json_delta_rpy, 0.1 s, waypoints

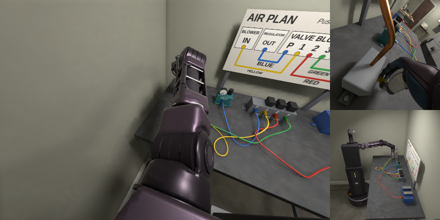R 121 -686 51, 9 -6 -99, -98 19 -10, 7, tips 9 29 103, 20 50 105, 5 48 106, -9 36 47, -18 35 43. Base. Head -71 48. Camera 74 -73 533, 22 -64 -74, -95 -32 0

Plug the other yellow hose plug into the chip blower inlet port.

{"arm": {"position": {"x": 0.8, "y": -10.6, "z": -0.2}, "rotation": {"roll": -0.6, "pitch": -0.2, "yaw": 0.8}, "grip": 0.00, "thumb": {"thumb_x": 8.8, "thumb_y": 35.8, "thumb_z": -21.0}, "index": {"index_x": -3.3, "index_y": -18.9, "index_z": -9.0}, "middle": {"middle_x": -1.4, "middle_y": -21.5, "middle_z": -13.4}, "ring": {"ring_x": 0.8, "ring_y": -0.6, "ring_z": 0.4}, "little": {"little_x": 0.6, "little_y": -0.8, "little_z": 0.6}}, "base": {"forward": -0.6, "left": -0.3, "turn_left": 0.0}, "head": {"pan": 0.3, "tilt": 0.0}}
